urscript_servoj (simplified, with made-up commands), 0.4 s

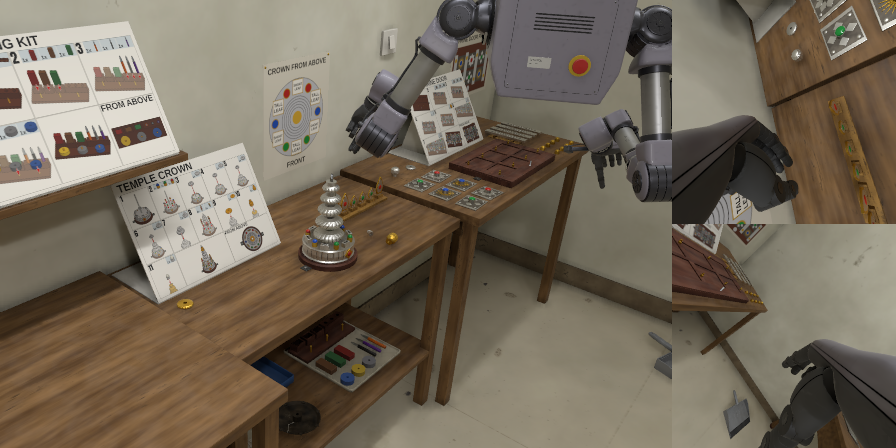R joints -34 8 138 149 63 -155, 308 -283 188, 12 -38 -92, 92 -30 25, 96, tips 15 -12 123, 26 105 124, 5 106 125, -16 106 122, -40 102 103. L joints -11 29 115 4 -97 2, 317 476 189, -49 40 -77, -87 -14 48, 18, tips 15 -30 124, 22 -63 125, 5 -64 125, -11 -40 66, -27 -38 59. Torso joints 660. Base. Camera -1585 289 888, 89 11 -45, 15 -99 5
right: servoj([-0.5997, 0.1370, 2.4019, 2.5974, 1.1008, -2.7057])
right: rq_move(0)
right: set_thumb([0.015, -0.012, 0.123])
right: set_index([0.026, 0.105, 0.124])
right: set_middle([0.005, 0.106, 0.125])
right: set_ring([-0.016, 0.106, 0.122])
right: set_little([-0.040, 0.102, 0.103])
left: servoj([-0.1985, 0.5056, 2.0009, 0.0634, -1.6874, 0.0282])
left: rq_move(207)
left: set_thumb([0.015, -0.030, 0.124])
left: set_index([0.022, -0.063, 0.125])
left: set_middle([0.005, -0.064, 0.125])
left: set_ring([-0.011, -0.040, 0.066])
left: set_little([-0.027, -0.038, 0.059])
set_torso([0.660])
set_base([0.000, 0.000, 0.0000])

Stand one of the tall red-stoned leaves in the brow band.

right: servoj([-0.6000, 0.1385, 2.4020, 2.5984, 1.1008, -2.7044])
left: servoj([-0.3503, 0.2815, 1.8505, -0.5641, -1.5881, 0.2823])
left: set_thumb([0.015, -0.031, 0.124])
left: set_index([0.022, -0.063, 0.126])
set_base([0.000, 0.000, 0.0001])
